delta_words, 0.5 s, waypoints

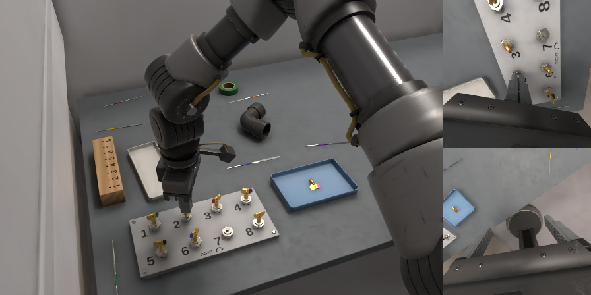R 494 406 549, 0 100 0, 100 0 -6, 110. L -79 583 507, 0 100 0, -15 0 -99, 2. Camera 637, -1 65 76, 100 1 0

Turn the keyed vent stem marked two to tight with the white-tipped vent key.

R right 0 cw 1 L left 1 down 1 near 1 cw 26 close 1
